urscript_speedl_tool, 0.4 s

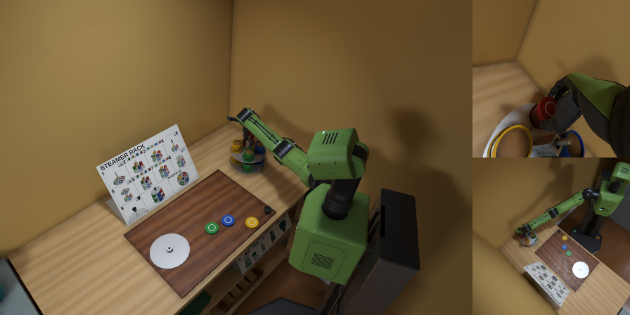R 112 1113 1354, 2 100 2, 37 -3 93, 51, tips 15 15 124, 24 80 125, 6 81 125, -10 43 56. Base. Camera 1259, 3 69 73, 100 -4 0

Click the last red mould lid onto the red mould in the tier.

speedl(in_tool([0.000, -0.001, 0.005, 0.00, 0.00, -0.01]), a=5)
rq_move(107)
set_thumb([-0.009, -0.111, 0.034])
set_index([0.006, 0.062, 0.012])
set_middle([-0.001, 0.063, 0.018])
set_ring([0.000, 0.000, 0.000])
set_base([0.000, 0.000, 0.000])
